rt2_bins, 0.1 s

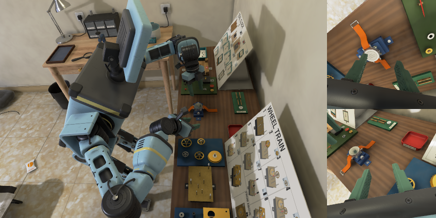R 459 -79 971, 51 64 -58, 78 -63 -1, 44. L 463 141 968, 13 -14 -98, 66 75 -2, 56. Base. Camera 525 -734 1747, -20 68 -71, 98 15 -13

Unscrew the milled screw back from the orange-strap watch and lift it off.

0 128 128 128 128 128 128 153 130 119 122 137 134 112 125 128 128 128
